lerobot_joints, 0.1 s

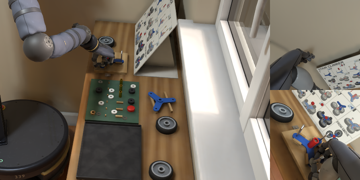R joints 15 54 -62 113 5 -46 59, 404 -199 781, 1 3 -100, 97 26 2, 7, tips 17 31 106, 18 61 108, 6 43 69, -10 41 61, -21 40 55. L joints 87 -7 -36 71 26 -115 41, 610 -23 1314, 0 0 -100, -100 0 0, 96, tips 15 12 123, 21 -106 124, 4 -106 125, -13 -107 122, -28 -104 102. Torso joints 783. Camera 111 -1605 1815, 24 74 -63, 97 -24 8
{"right_j1.pos": 14.9, "right_j2.pos": 53.7, "right_j3.pos": -62.1, "right_j4.pos": 112.6, "right_j5.pos": 5.4, "right_j6.pos": -46.1, "right_j7.pos": 59.4, "right_grip.pos": 7, "right_thumb_x.pos": 17.3, "right_thumb_y.pos": 30.8, "right_thumb_z.pos": 106.5, "right_index_x.pos": 17.8, "right_index_y.pos": 61.3, "right_index_z.pos": 108.4, "right_middle_x.pos": 6.3, "right_middle_y.pos": 43.4, "right_middle_z.pos": 68.6, "right_ring_x.pos": -9.7, "right_ring_y.pos": 41.0, "right_ring_z.pos": 60.9, "right_little_x.pos": -21.4, "right_little_y.pos": 40.0, "right_little_z.pos": 54.9, "left_j1.pos": 87.1, "left_j2.pos": -6.7, "left_j3.pos": -36.3, "left_j4.pos": 71.3, "left_j5.pos": 25.8, "left_j6.pos": -115.2, "left_j7.pos": 41.0, "left_grip.pos": 100, "left_thumb_x.pos": 15.0, "left_thumb_y.pos": 12.0, "left_thumb_z.pos": 123.1, "left_index_x.pos": 21.1, "left_index_y.pos": -105.7, "left_index_z.pos": 124.2, "left_middle_x.pos": 4.0, "left_middle_y.pos": -106.2, "left_middle_z.pos": 125.3, "left_ring_x.pos": -12.5, "left_ring_y.pos": -106.9, "left_ring_z.pos": 121.5, "left_little_x.pos": -28.1, "left_little_y.pos": -104.4, "left_little_z.pos": 102.2, "t1.pos": 782.8}

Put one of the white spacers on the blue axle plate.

{"right_j1.pos": 14.9, "right_j2.pos": 53.7, "right_j3.pos": -62.1, "right_j4.pos": 112.6, "right_j5.pos": 5.4, "right_j6.pos": -46.1, "right_j7.pos": 59.4, "right_grip.pos": 12, "right_thumb_x.pos": 17.3, "right_thumb_y.pos": 26.8, "right_thumb_z.pos": 107.5, "right_index_x.pos": 17.8, "right_index_y.pos": 64.3, "right_index_z.pos": 108.4, "right_middle_x.pos": 6.2, "right_middle_y.pos": 43.4, "right_middle_z.pos": 69.1, "right_ring_x.pos": -9.7, "right_ring_y.pos": 41.1, "right_ring_z.pos": 60.8, "right_little_x.pos": -20.9, "right_little_y.pos": 40.2, "right_little_z.pos": 55.5, "left_j1.pos": 87.1, "left_j2.pos": -6.7, "left_j3.pos": -36.3, "left_j4.pos": 71.3, "left_j5.pos": 25.8, "left_j6.pos": -115.2, "left_j7.pos": 41.0, "left_grip.pos": 100, "left_thumb_x.pos": 15.0, "left_thumb_y.pos": 12.0, "left_thumb_z.pos": 123.1, "left_index_x.pos": 21.1, "left_index_y.pos": -105.7, "left_index_z.pos": 124.2, "left_middle_x.pos": 4.0, "left_middle_y.pos": -106.2, "left_middle_z.pos": 125.3, "left_ring_x.pos": -12.5, "left_ring_y.pos": -106.9, "left_ring_z.pos": 121.5, "left_little_x.pos": -28.1, "left_little_y.pos": -104.4, "left_little_z.pos": 102.2, "t1.pos": 782.8}
